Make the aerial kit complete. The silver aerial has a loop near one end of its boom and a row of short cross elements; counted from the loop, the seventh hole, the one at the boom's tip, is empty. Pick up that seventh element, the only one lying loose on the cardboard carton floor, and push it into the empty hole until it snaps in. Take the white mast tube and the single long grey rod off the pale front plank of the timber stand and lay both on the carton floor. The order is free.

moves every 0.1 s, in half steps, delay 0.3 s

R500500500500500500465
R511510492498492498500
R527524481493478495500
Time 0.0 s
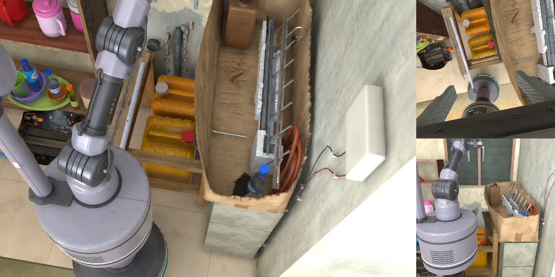C562 R493741490500600500599500487110e463710426

R544536472490464492500
R555546466488456490500
R560550463486452490500
R562552460486450488500
R562552462488450488500
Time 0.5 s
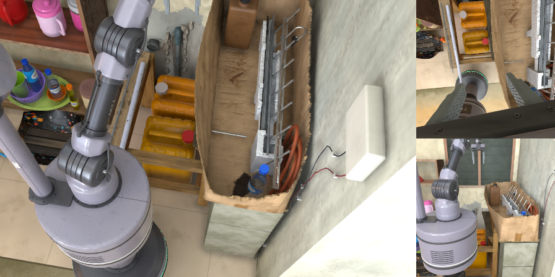C562 R501749485506600494599495512075e464707422

R562550462488450488500
R562550462485450486500
R562550462485452486500
R562550462486450488500
R563550464486450488500
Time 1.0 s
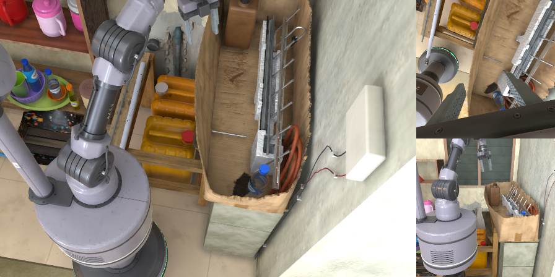C562 R520764474521597487580490560075e464703415

R563550464487450486500
R563550464487450486500
R561550465488450488500
R561550467486450488500
R554544470488456488500
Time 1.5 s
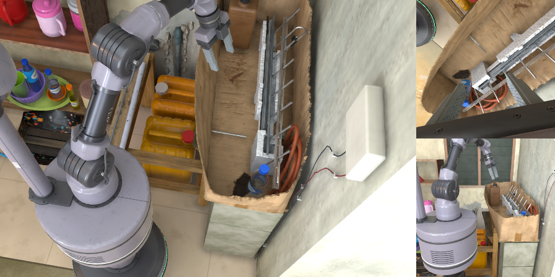C562 R535777465536593488547493588075e465700409

R542534476490466492500
R528520485495478493500
hold
R502500500
R500500500500500500500
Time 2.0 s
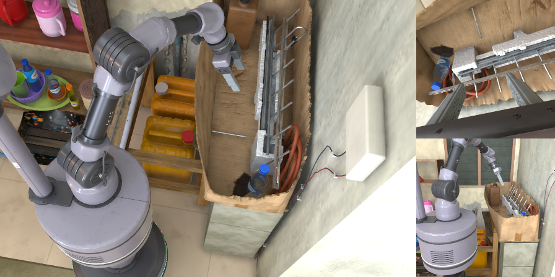C562 R548788458546589494513500599075e467699406

hold
hold
R500504500
R500516500e500518500
R500532500e500536500
